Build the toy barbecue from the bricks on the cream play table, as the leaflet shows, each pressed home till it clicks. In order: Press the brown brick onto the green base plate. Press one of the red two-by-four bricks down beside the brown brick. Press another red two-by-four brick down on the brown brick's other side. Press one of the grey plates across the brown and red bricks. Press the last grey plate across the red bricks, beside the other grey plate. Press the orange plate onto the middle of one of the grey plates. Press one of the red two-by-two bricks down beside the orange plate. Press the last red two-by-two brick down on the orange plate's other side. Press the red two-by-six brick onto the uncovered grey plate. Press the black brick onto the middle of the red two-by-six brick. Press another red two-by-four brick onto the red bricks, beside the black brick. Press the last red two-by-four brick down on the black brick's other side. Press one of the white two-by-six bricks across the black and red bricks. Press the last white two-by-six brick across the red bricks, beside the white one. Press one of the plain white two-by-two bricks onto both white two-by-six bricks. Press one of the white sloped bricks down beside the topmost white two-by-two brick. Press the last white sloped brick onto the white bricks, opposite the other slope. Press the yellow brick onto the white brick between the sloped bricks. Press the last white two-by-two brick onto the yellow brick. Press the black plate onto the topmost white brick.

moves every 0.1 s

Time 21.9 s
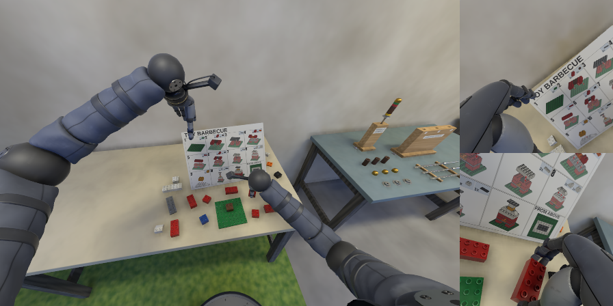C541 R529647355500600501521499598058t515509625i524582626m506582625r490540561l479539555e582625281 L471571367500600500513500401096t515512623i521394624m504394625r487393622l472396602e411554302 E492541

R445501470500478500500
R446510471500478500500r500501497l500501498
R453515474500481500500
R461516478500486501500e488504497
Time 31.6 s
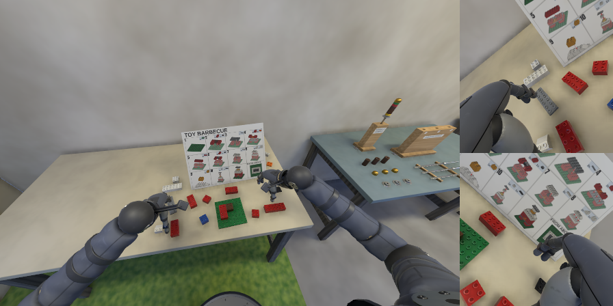C541 R544640349500600500465500594082t515498624i524595625m506595625r490540566l478539559e612611274 L446637321500600500526500404096t515512623i523394624m506394625r490460566l479461559e397618246 E492541

hold
R509495493500501500500 L500511500t500495501i500508501m500506500
R520492485500503500500 L500523500t500490501m500510500
R534493474500506500500 L501532499t500492501i501507501m500505500
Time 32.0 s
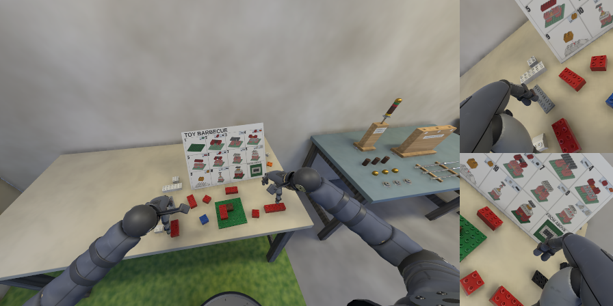C541 R550638344500600500468500595082t515498624i524595625m506595625r490540566l478539559e616608271 L446644321500600500526500404088t515505624i523402625m506401625r490460566l479461559e397618243 E492541

R545496466500508500500 L501536499t500495500m500505500
R545500467500509500500 L500531499500500499500t500495501i500503500
R538503472499508500500 L500522499t500499500i500501500
R528504479499505500500 L499513500
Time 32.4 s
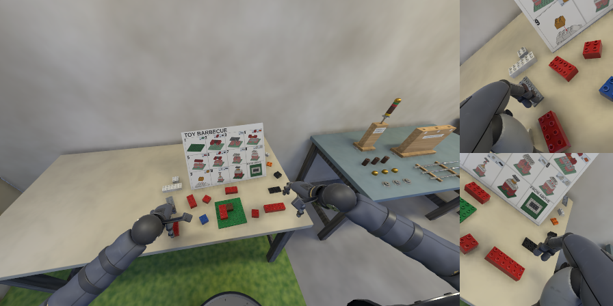C541 R568638331499600500480500598082t515498624i524595625m506595625r490540566l478539559e632593254 L446656321501600500526500404081t515501625i524405626m506404625r490460566l479461559e398620238 E492541

R519505486 L500507501
R510505492500501499500
R505504497 L500500500
hold
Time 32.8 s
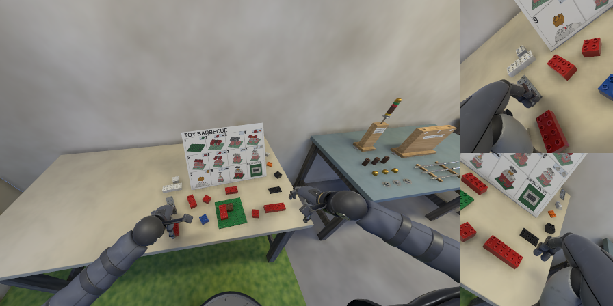C541 R572639328500600500481500598082t515498624i524595625m506595625r490540566l478539559e636586248 L446657321501600500526500404083t515502624i524404626m506404625r490460566l479461559e398621237 E492541

R500501499
hold
hold
R500500500 L499507501t500496500i500503500m500504500
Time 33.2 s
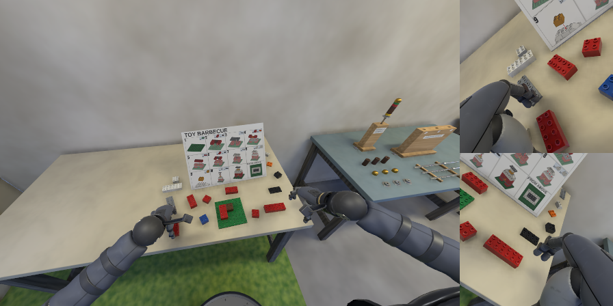C541 R572640328500600500481500598082t515498624i524595625m506595625r490540566l478539559e636586248 L446657321501600500526500404082t515502624i524404626m506404625r490460566l479461559e398621237 E492541

L499514501500500501500t500495500i500504500m500505500
L500516500t500495500m500505500
L500514500t500495500i500504500m500505500
L500510500t500495500i500504500m500505500
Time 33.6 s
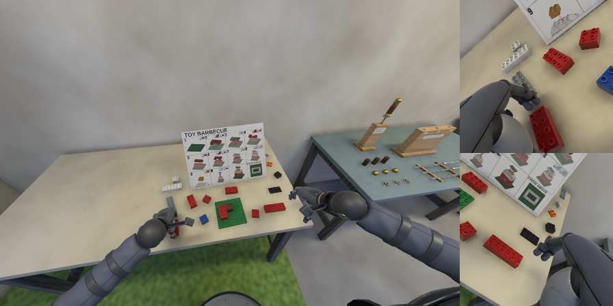C541 R572640328500600500481500598082t515498624i524595625m506595625r490540566l478539559e636586248 L446663321500600500526500404070t515495624i524410626m506411625r490460566l479461559e399622236 E492541

L500506500t500495500i500504500m500505500
L500503500t500496500i500504500m500505500
Lt500496500i500504500m500505500
Lt500501500i500504500m501500500
Lt500501500i500504500m500499500
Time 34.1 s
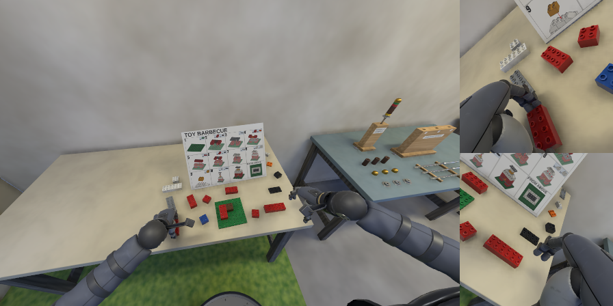C541 R572640328500600500481500598082t515498624i524595625m506595625r490540566l478539559e636586248 L446665321500600500526500404062t515492624i524415626m506415625r490460566l479461559e400622236 E492541

L500498499i500504500
L500489499t500492500i500502500m500504500
R500500500 L501477501t501479498i499506499m500510498r500499498l500499498
L511463504t502468495i499513499m500515497r500500497l501500497
